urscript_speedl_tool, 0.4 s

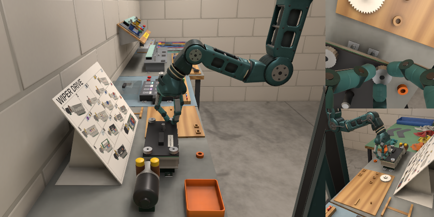R 26 374 790, 0 100 0, 99 0 -17, 18, tips 0 -15 151, 17 10 152, -15 9 152. Base. Camera 1329, -1 39 92, 100 2 0

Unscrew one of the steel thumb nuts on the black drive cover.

speedl(in_tool([0.000, 0.000, 0.000, -0.01, 0.01, 0.00]), a=5)
rq_move(231)
set_thumb([0.000, -0.066, 0.040])
set_index([0.091, 0.052, 0.072])
set_middle([-0.085, 0.048, 0.068])
set_base([0.000, 0.000, 0.000])
